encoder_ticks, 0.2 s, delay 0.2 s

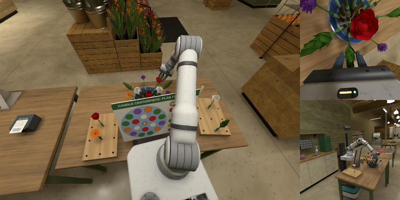R joints 20 55 78 29 58 -14, 672 -127 147, 2 43 -90, 41 82 40, 37. Torso joints 608. Base. Head -14 54. Camera -5 132 830, 57 -14 -81, -24 -97 0
2278,2678,2932,2379,2713,1894,37,608,0,0,2048,1892,2661

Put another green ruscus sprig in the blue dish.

2277,2682,2930,2377,2716,1898,48,608,0,0,2048,1893,2661
